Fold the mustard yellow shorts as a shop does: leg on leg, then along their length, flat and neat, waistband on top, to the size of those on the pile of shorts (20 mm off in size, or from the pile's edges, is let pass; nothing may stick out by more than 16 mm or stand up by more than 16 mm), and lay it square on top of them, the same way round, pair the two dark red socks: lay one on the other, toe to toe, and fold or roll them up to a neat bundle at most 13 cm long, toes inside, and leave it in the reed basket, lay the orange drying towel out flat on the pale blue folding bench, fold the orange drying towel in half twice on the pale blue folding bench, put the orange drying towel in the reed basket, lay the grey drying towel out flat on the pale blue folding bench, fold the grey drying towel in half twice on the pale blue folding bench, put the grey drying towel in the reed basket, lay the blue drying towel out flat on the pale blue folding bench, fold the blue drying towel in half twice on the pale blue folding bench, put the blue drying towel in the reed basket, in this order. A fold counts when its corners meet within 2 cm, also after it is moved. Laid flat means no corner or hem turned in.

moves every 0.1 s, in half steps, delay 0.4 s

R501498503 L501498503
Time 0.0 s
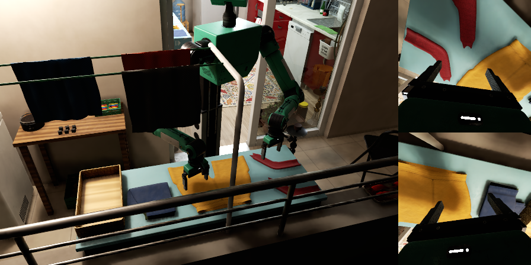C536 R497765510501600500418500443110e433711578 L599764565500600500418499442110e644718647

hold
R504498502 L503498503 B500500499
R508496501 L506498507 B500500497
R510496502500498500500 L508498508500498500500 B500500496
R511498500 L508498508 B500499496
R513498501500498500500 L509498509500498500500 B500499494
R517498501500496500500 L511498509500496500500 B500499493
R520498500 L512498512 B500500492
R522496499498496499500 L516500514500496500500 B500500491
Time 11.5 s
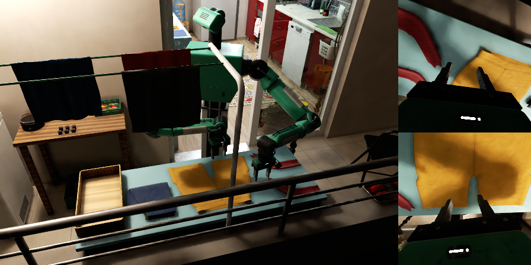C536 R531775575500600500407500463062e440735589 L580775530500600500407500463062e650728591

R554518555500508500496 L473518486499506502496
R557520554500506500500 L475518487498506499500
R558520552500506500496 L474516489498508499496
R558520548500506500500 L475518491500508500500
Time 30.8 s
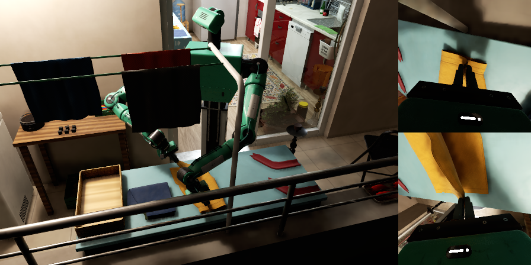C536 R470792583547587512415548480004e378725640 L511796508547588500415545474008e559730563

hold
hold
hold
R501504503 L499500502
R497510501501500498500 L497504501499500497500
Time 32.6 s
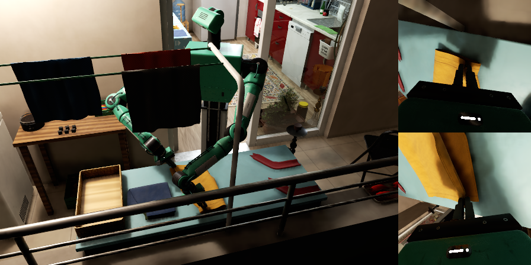C536 R466802582552585512417553481004e379727643 L508801507552585500418550474008e548728565

hold
R504498502e500496491
hold
R504498502
hold
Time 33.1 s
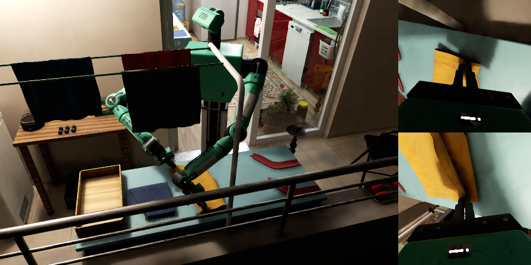C536 R466802582552585512417553481004e379727643 L508801507552586499418550473008e548728565

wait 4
R502498501500498500510 L504498502500500500506
R499498502500498500524 L504496502502500501520
hold
R499498502 L503496503
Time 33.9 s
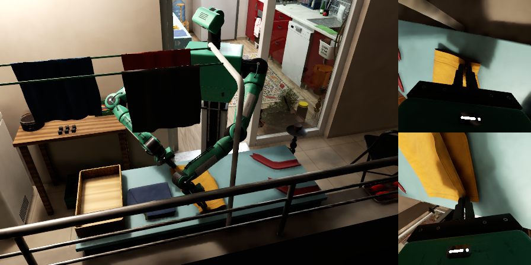C536 R466802582552585512417553481004e378726642 L508801507552586499417550473008e548728565

hold
R502498501
hold
hold
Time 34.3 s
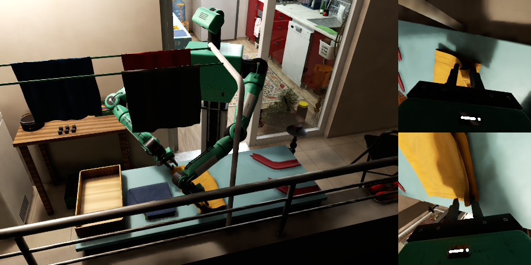C536 R466802582552585513418553480028e378726642 L508801507552586500417550474028e548728565

R494490499498500504500 L495490502498500504503
R486480498498500505505 L487480501498500505506
R484468497499500508500 L487470501497500507500
R486460496497500512508 L488462503498502510503
R493462497494496515500 L495462506498506514500
R500464496492490518503 L498466510499512517504
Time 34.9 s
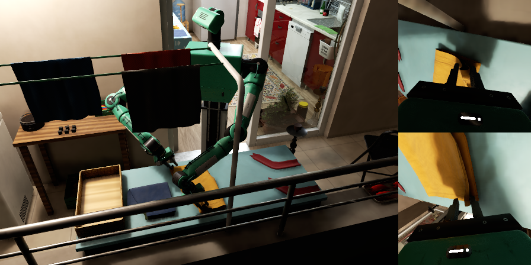C536 R465801581551585512417552480028e378726642 L507800507551586500417549474031e549728565

R505464494491488520500 L502466516501514518500e558508488
R507462490490486522503 L500464520500516520503
R507462490490486522500 L500462524501516518500
R508462488491488520500 L501464527502514516500
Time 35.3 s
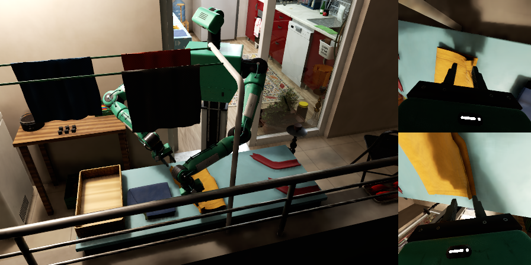C536 R462794580544589510413545477037e376722641 L504793507544590497413542475037e555729563

R507470490494490515500 L502470521501510513500
R504480495496494509500 L502482514500506509500
R503490499 L503492508
L503496503
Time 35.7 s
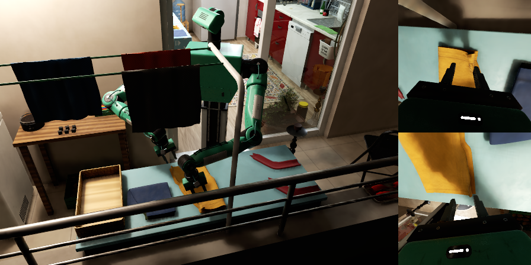C536 R462786578528596507410528466043e377720635 L504786511530595493405529486044e569732561

hold
hold
hold
L502498501500502500500
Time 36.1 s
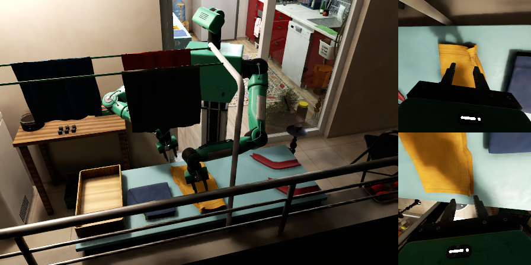C536 R463781576520598505410520461043e378719631 L504781514523597491403522491044e574733562

hold
R504500502
hold
hold
hold
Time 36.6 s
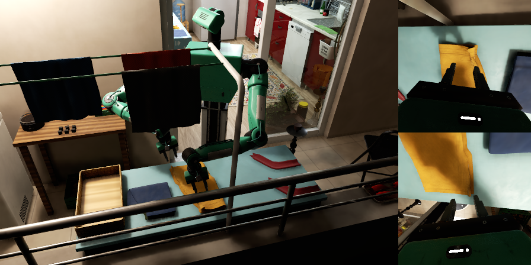C536 R463781576520598505410521461043e378719630 L504781514523597492403523491044e574733562

R508504506501502498496 L511506500501496498496
R515512511502504495486 L519514497502494496486
R522518514504506491500 L526520496502492495500
R526524516505508489488 L529524493503490493488
